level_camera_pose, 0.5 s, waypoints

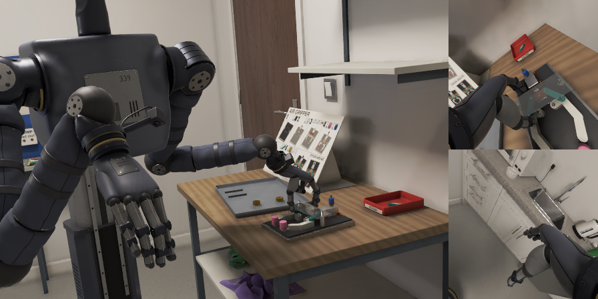R -138 262 634, 0 100 0, 60 0 -80, 96, tips 15 -12 123, 21 106 124, 4 106 125, -13 107 122, -28 104 102. L 199 469 1326, 2 100 -4, -91 0 -40, 61, tips 15 -8 125, 24 -84 126, 6 -84 125, -10 -41 57, -22 -41 51. Base. Camera 524, -2 20 98, 100 9 0
R466565409500600500560500420096t500500500i500500500m500500500r500500500l500500500 L550617581502600496409500460061t500500500i500500500m500500500r500500500l500500500 B500500500

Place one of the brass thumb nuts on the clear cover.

R466565408 L550617581502600496409500460069t500503500i500497500m500496500r500502507l501502507
